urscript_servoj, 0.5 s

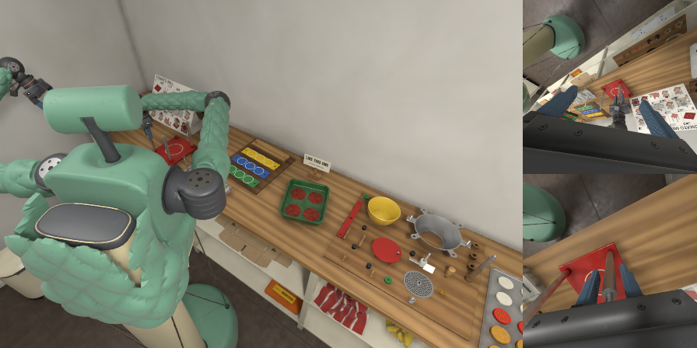R joints 91 -8 -101 75 -86 79 -60, 715 357 148, -1 0 -100, 62 79 0, 36. L joints 111 99 -89 111 117 -98 -55, 520 640 423, 12 -41 -90, 96 29 0, 110. Torso joints 761. Base. Camera -454 -516 1098, 70 13 -70, 17 -99 -1
servoj([1.5891, -0.1358, -1.7639, 1.3022, -1.5001, 1.3778, -1.0493]) # right
rq_move(171) # right
servoj([1.9390, 1.7294, -1.5509, 1.9386, 2.0352, -1.7080, -0.9599]) # left
rq_move(0) # left
set_torso([0.761])
set_base([0.000, 0.000, 0.0000])

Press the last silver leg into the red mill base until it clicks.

servoj([1.6206, -0.1298, -1.7380, 1.3134, -1.4779, 1.4062, -1.0472]) # right
servoj([1.9391, 1.7300, -1.5508, 1.9396, 2.0350, -1.7078, -0.9596]) # left
